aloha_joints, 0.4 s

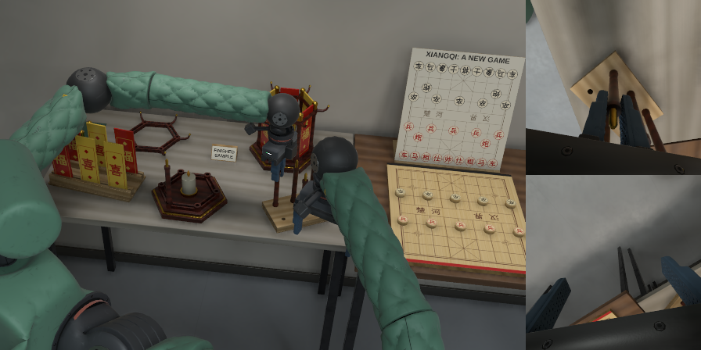R joints 151 79 -121 128 -64 106 -131, 498 -434 300, 0 0 -100, 0 100 0, 110. L joints 101 11 -95 81 101 -89 -20, 815 -155 135, 0 0 -100, 100 0 0, 16. Torso joints 462. Base. Camera -432 -790 1256, 68 37 -63, 51 -86 4
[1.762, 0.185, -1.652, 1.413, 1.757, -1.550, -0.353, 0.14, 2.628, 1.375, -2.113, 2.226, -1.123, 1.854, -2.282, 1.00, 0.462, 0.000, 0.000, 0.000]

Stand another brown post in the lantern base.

[1.777, 0.184, -1.635, 1.404, 1.768, -1.573, -0.357, 0.08, 2.629, 1.376, -2.113, 2.226, -1.123, 1.854, -2.282, 1.00, 0.462, 0.000, 0.000, 0.000]
